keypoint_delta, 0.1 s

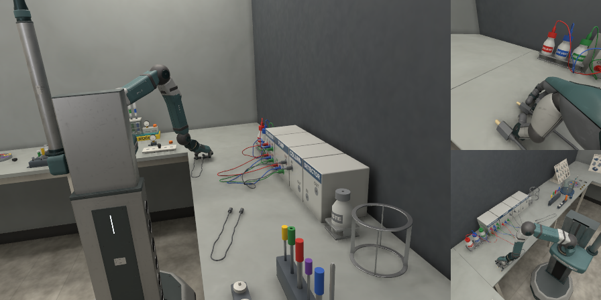R -176 591 1745, -12 87 48, 97 0 24, 13, tips 18 27 106, 18 67 108, 6 43 74. Base. Camera 588, -2 30 95, 100 8 0

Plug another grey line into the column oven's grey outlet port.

R500502500507500502493500498t500505500i500495500m500500500 B500500500
